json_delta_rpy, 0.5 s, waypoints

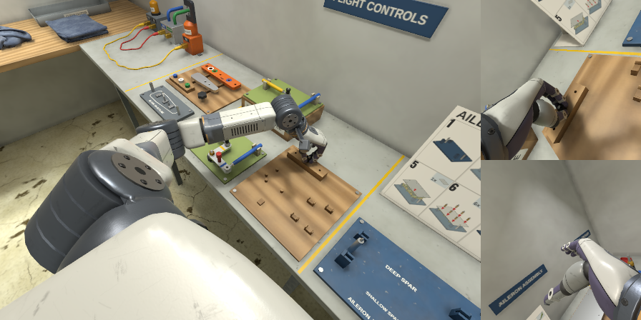R 478 -427 529, 94 20 -26, 29 -89 36, 96, tips 15 -12 123, 21 106 124, 4 106 125, -13 107 122, -28 104 102. L 582 275 39, 0 0 -100, -87 49 0, 3, tips 15 -38 124, 24 -55 125, 5 -57 125, -10 -40 60, -21 -40 55. Base. Head 49 50. Camera 100 58 605, 42 49 -77, 76 -65 0

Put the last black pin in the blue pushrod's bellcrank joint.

{"right": {"position": {"x": 0.3, "y": 0.3, "z": 0.0}}, "left": {"position": {"x": -4.6, "y": 3.4, "z": 32.5}, "grip": 0.00, "thumb": {"thumb_x": 1.1, "thumb_y": -18.1, "thumb_z": -7.0}, "index": {"index_x": -1.9, "index_y": 9.6, "index_z": -3.6}, "middle": {"middle_x": 0.1, "middle_y": 11.0, "middle_z": -5.0}, "ring": {"ring_x": 0.0, "ring_y": -1.1, "ring_z": -2.8}, "little": {"little_x": -0.1, "little_y": 0.0, "little_z": -2.3}}, "head": {"pan": -0.1, "tilt": 0.0}}
